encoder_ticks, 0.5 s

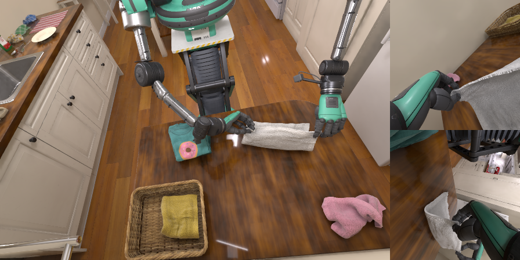R joints 40 6 -50 59 90 -74 -162, 444 122 881, 32 76 -56, -95 29 -15, 0, tips 11 48 121, 20 54 125, 3 58 126, -13 49 122, -28 51 109. L joints -67 124 14 96 119 22 -11, 511 352 905, 29 -8 -95, -91 28 -30, 0, tips 19 -46 122, 25 -58 126, 4 -50 122, -13 -50 122, -28 -52 110. Torso joints 372. Base. Camera 853 16 1556, -56 -13 -82, 7 98 -20
2502,2120,1477,2725,3074,1207,208,0,11,48,121,20,54,125,3,58,126,-13,49,122,-28,51,109,1287,3457,2211,3136,3397,2301,1928,0,19,-46,122,25,-58,126,4,-50,122,-13,-50,122,-28,-52,110,372,0,0,2048

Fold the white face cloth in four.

2510,2136,1468,2760,3082,1208,234,0,20,73,106,19,36,116,5,45,120,-13,50,122,-27,51,109,1332,3449,2188,3159,3408,2289,1915,0,20,-73,106,20,-37,116,5,-46,120,-13,-51,122,-28,-52,110,361,0,0,2048
